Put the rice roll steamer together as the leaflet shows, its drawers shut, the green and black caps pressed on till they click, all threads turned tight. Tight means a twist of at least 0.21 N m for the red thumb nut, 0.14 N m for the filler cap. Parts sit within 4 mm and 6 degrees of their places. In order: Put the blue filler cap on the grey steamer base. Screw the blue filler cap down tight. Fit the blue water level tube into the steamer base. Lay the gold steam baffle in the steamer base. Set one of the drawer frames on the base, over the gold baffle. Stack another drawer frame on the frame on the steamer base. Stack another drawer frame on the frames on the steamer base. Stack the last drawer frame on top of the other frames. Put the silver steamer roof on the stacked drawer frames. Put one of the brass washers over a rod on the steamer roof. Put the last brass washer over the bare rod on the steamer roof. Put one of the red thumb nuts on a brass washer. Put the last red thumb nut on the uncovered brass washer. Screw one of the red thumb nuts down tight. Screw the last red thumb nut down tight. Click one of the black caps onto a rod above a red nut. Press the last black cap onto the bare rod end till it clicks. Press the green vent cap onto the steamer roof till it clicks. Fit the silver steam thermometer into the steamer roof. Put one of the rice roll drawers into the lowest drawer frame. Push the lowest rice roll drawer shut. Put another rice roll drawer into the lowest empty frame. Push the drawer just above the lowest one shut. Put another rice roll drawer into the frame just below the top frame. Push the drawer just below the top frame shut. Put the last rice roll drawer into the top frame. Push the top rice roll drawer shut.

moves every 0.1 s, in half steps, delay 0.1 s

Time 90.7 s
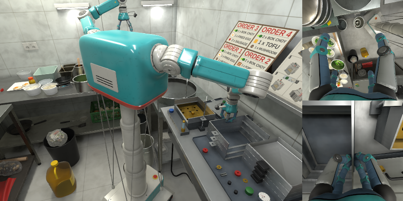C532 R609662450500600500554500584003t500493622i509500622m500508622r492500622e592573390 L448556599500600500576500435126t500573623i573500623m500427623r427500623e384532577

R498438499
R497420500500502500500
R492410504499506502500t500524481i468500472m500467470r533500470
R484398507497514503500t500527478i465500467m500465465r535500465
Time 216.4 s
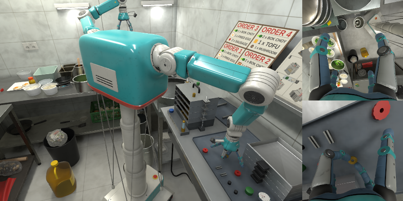C532 R592678399500600500575500566017t500485611i586500617m500515611r419500620e580562366 L448556599500600500576500435126t500573623i573500623m500427623r427500623e384532577

R484438541500480500500i501500499r502500501
R484442547500476500500
R483444548502476501500
R486444548502476501500
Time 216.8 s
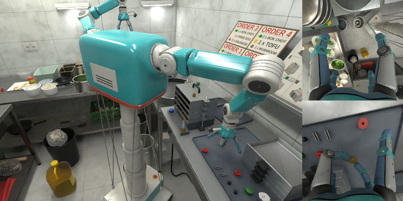C532 R589667408500600500565500576017t500485611i584500618m500515611r421500620e581555367 L448556599500600500576500435126t500573623i573500623m500427623r427500623e384532577

R487442549500474500500
R491442550500472500500
R493444552500472500500
R494442553501472498500
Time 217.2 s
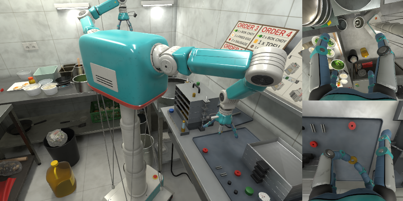C532 R586653420500600500546500589017t500485611i584500618m500515611r421500620e582549369 L448556599500600500576500435126t500573623i573500623m500427623r427500623e384532577

R494442550500472500500
R494444550502472501500
R496444551502472501500
R496444551500470500500
